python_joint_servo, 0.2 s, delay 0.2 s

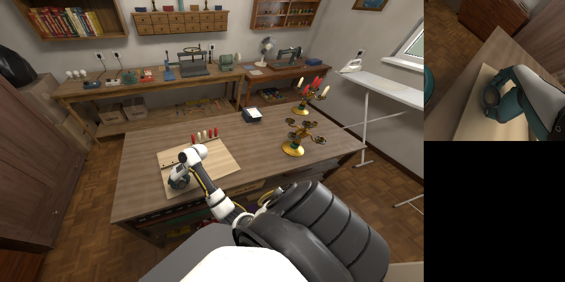R joints 10 1 102 36 -96 -61, 425 -136 23, 0 0 -100, 34 94 0, 46, tips 15 16 124, 24 77 126, 6 76 125, -10 40 59, -21 40 54. Torso joints 442. Base. Head -37 46. Camera 55 -52 696, 55 -42 -72, -61 -79 0
arm.servo_j([0.175, 0.020, 1.784, 0.626, -1.675, -1.066])
arm.gripper.move(0.046)
arm.move_thumb(0.015, 0.016, 0.124)
arm.move_index(0.024, 0.077, 0.126)
arm.move_middle(0.006, 0.076, 0.125)
arm.move_ring(-0.010, 0.040, 0.059)
arm.move_little(-0.021, 0.040, 0.054)
torso.move(0.442)
base.move(0.000, 0.000, 0.000)
head.move(-0.653, 0.800)

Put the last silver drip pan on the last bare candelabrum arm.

arm.servo_j([0.155, 0.070, 1.884, 0.645, -1.690, -0.939])
arm.gripper.move(0.032)
arm.move_thumb(0.016, 0.027, 0.123)
arm.move_index(0.023, 0.068, 0.125)
arm.move_middle(0.006, 0.071, 0.124)
arm.move_ring(-0.010, 0.042, 0.056)
arm.move_little(-0.021, 0.041, 0.051)
head.move(-0.652, 0.800)
